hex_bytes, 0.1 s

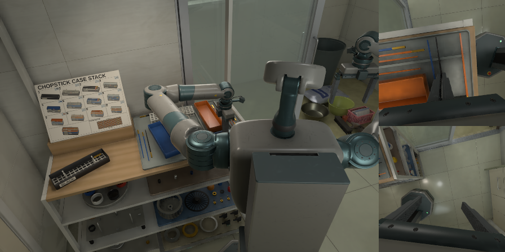R 650 673 988, 0 100 0, 100 0 -8, 128. L 129 919 1109, 0 100 0, 28 0 -96, 4. Base. Camera 951, -4 61 79, 100 7 0

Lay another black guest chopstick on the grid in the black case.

8008008008008008000008008007B3800800800FFF800800800
